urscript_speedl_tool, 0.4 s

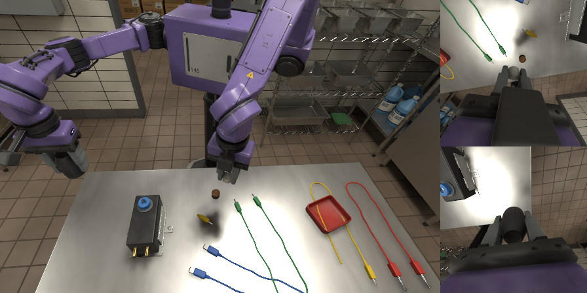R -340 423 314, 0 100 0, -99 0 -13, 46. L 41 445 312, 1 100 0, -95 1 33, 25. Base. Camera 595, 3 73 68, 100 -5 0

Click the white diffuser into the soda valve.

speedl(in_tool([0.000, 0.000, 0.000, 0.00, 0.00, 0.00]), a=5) # right
rq_move(156) # right
speedl(in_tool([0.146, 0.219, -0.012, 0.00, 0.00, 0.00]), a=5) # left
rq_move(255) # left
set_base([0.000, 0.000, 0.000])
